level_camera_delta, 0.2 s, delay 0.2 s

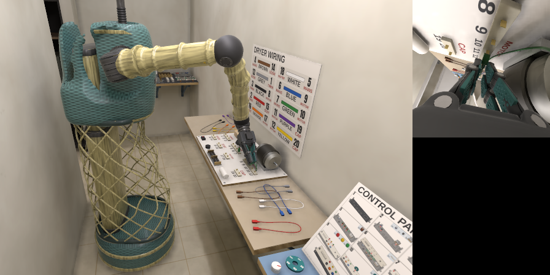R 253 671 1116, 21 63 -74, 97 -1 26, 12. Base. Camera 1589, 2 45 90, 100 -3 0

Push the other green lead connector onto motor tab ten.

R497500511501500500497 B500500500
